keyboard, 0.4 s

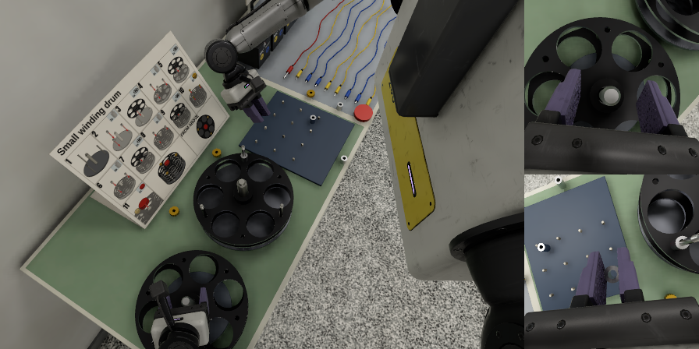R -11 719 548, 52 74 -42, -63 0 -78, 16. L -162 754 100, -11 71 70, 99 0 16, 65. Base. Camera 880, -1 89 46, 100 1 0

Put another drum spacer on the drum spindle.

R> a61 r16 s90 x16
